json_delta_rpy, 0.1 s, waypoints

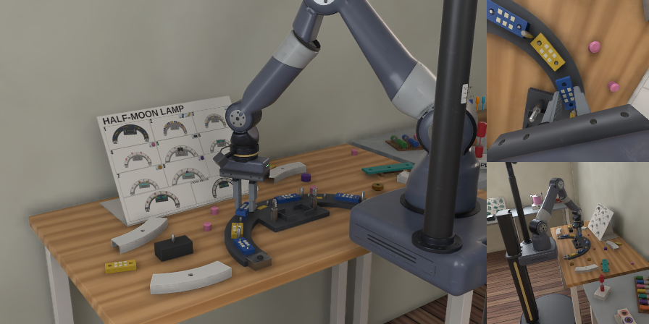R 417 262 49, -1 0 -100, 83 56 -1, 25. Base. Camera -697 984 612, 80 -51 -32, -55 -84 -1

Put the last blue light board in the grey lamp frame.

{"arm": {"position": {"x": 3.1, "y": 0.9, "z": -5.6}, "grip": 0.20}, "base": {"forward": 0.2, "left": -0.2, "turn_left": 0.0}}
